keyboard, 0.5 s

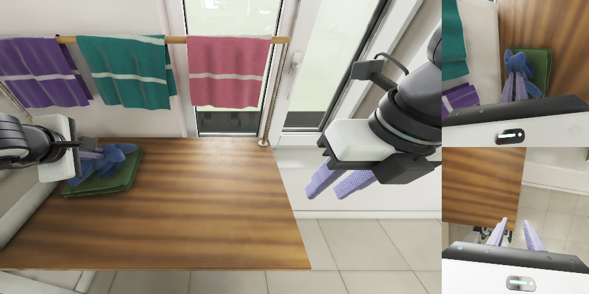R 201 276 180, 0 98 17, 100 0 0, 46. L -357 336 344, -17 74 65, 19 67 -71, 5. Base. Head 0 42. Camera 468, 0 67 74, 100 0 0

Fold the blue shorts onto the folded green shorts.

L> r5 s1 x5
